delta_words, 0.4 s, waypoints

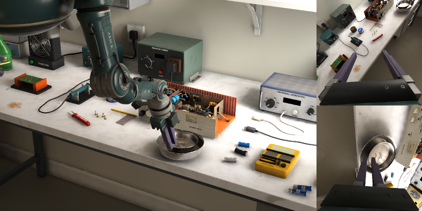R 37 797 1417, 21 92 31, 52 -38 77, 12. L -533 631 1656, 73 61 30, 21 22 -95, 80. Camera 858, 0 43 90, 100 0 0

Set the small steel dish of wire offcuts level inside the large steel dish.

R left 12 up 72 near 18 open 40 L right 0
